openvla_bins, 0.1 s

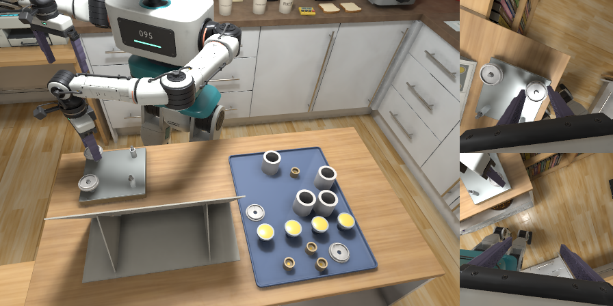R -556 -307 1040, -4 66 75, -93 -29 20, 128. L -449 -9 993, -5 66 75, -65 -59 48, 58. Base. Camera 837, 5 -66 -75

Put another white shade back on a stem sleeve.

128 128 128 128 128 128 255 128 129 129 128 128 128 95 128 128 128
